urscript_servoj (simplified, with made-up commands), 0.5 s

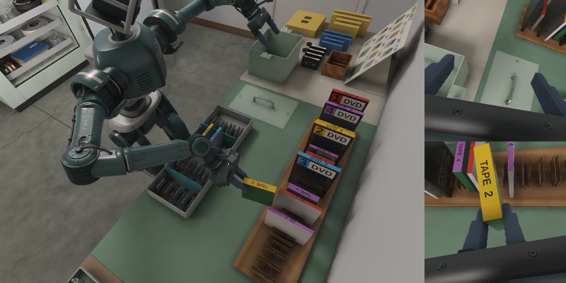R joints 106 53 -114 102 -123 49 62, 609 -253 173, 71 5 -70, 7 -100 0, 21. L joints 85 84 -63 119 -106 73 36, 484 380 293, 70 0 -71, -1 -100 0, 110. Torso joints 410. Base. Camera 715 -613 892, -31 52 -79, 90 43 -7
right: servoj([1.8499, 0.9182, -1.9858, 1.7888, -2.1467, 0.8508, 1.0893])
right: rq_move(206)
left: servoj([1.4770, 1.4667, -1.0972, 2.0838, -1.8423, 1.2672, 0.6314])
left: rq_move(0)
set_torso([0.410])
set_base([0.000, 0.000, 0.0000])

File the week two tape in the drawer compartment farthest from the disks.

right: servoj([1.9130, 1.2460, -2.0167, 1.9750, -1.8225, 0.6737, 0.4270])
right: rq_move(255)
left: servoj([1.4773, 1.4675, -1.0970, 2.0851, -1.8431, 1.2671, 0.6322])
set_base([0.000, 0.000, 0.0001])
